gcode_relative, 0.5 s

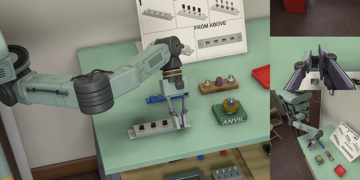R 661 -304 58, -17 -63 -76, -97 26 0, 14. Base. Camera 86 -1140 1121, 33 66 -67, 88 -47 -3

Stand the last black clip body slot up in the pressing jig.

G91 G1 X-0.3 Y-0.2 Z-9.9 A-0.8 B0.1 C0.0 S10.9
